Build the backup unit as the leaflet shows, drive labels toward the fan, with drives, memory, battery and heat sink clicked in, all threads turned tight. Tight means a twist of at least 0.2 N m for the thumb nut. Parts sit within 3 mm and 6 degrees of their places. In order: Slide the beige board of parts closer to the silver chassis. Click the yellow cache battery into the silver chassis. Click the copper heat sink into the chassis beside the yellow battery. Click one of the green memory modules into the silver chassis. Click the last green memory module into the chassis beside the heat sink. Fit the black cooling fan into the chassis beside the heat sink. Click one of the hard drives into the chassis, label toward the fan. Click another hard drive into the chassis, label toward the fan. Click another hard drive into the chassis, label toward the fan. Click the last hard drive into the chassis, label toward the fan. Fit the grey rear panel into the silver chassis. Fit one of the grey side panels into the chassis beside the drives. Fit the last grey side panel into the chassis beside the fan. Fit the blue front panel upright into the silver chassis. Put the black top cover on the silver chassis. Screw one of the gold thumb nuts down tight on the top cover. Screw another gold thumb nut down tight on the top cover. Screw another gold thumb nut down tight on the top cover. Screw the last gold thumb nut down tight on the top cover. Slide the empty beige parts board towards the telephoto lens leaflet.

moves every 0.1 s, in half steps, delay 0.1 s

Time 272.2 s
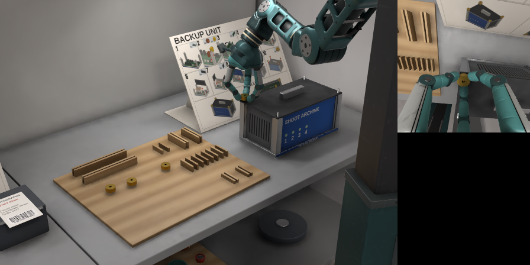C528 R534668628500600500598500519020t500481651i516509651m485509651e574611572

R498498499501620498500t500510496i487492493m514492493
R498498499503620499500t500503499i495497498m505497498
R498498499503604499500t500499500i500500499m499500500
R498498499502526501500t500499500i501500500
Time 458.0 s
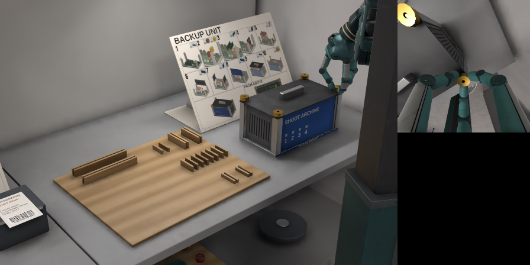C528 R603668643500600499584500446020t500481651i515509650m484509651e604612572

R500498500501620498500t500507497i492496496m508496496
R500498500503618499500t500499500i501500500m499500500
R500498500503560499500t500498500i501501500m499501500
R500498500501472498500
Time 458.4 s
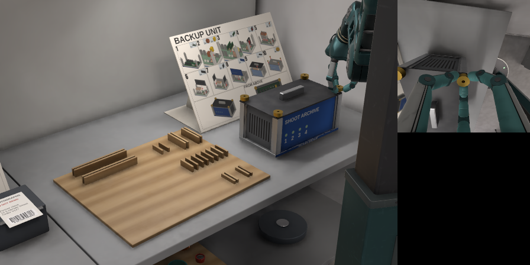C528 R603668643499600500519500402023t500479651i517510651m483510651e598619561

R500498500498406499500
R501500503500384500500
R501500503502380501500t500501500
R502500501502380501500t500498501i504502502m497502502
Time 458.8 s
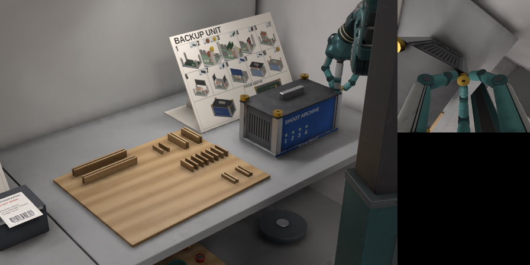C528 R603668643501600499573499431024t500479651i517510650m483510651e601616566

R500498500499382502500i503502502
R499498502499382502500t500505498i494497498m506496498
R499498502499440502500t500513495i484491492m516491492
R499500502500528500500t500501501i499500501m501499501
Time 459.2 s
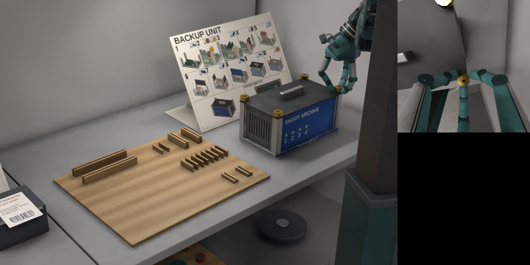C528 R603668643500600500600500506023t500480651i517510651m483510651e605606579

R500500500500596500500t500499500i499499500m503499499
R499500497500618500500t500506497i492495496m511494495
R499502497500622500500t500514493i483490490m519489488
R499500502500620500500t500515493i483490490m518490489
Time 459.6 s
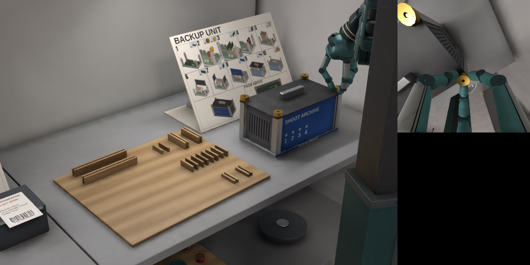C528 R603668643500600499585499447021t500479651i516509651m485509651e604612572

R499500502503620499500t500507497i492495496m508496496
R499498502503620499500t500499501i501501501m499501501
R499498502503562499500t500498501i502501501m498501501
R499500502501472498500t500498500
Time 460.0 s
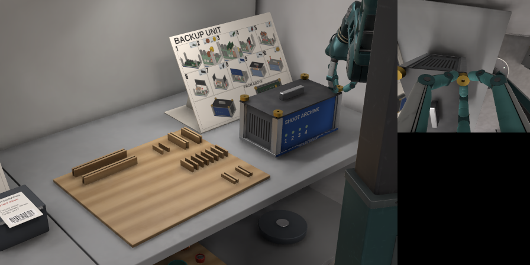C528 R603668643499600499519500402023t500479652i517510651m484509652e598619562

R502502501499404497500
R501502503500382500500
R501500503501380503500t500501500
R500498500501380503500t500498501i501500501m499501501
